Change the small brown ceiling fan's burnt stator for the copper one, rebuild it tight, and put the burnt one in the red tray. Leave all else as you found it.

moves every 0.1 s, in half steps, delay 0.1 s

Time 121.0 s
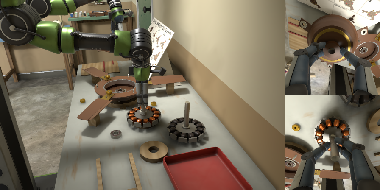C526 R500608453500600495497495400005t500488645i512512647m488509647e416531428 L473577562499600504540504408033t500525645i512476647m488475646e389531539

Rt500521489m500484492
R499498499m500486494
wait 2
R499488499
R499476499
R497456500t500521489i500480491m500485493
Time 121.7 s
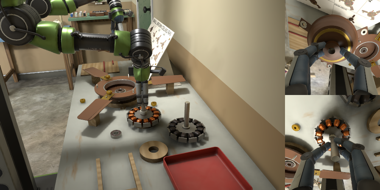C526 R500608453500600495497495400003t500489645i512512646m488507646e416531428 L473577562499600504540504408033t500525645i512476647m488475646e389531539

R495432507t500524486i500478489m500483491
R485412531499500499500t500526484i500475487m500481489
R469394558t500527483i500474486m500480489
R457392583496500498500
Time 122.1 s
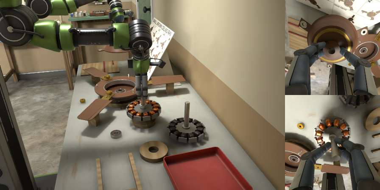C526 R499598456500600495497495400002t500490644i512512647m488507646e413531428 L474577562499600504540504408033t500525645i512476647m488475646e389531539

R451396600
R448408608496500498500
R445420614t500526484i500472485m500488494
R443434618496500498500
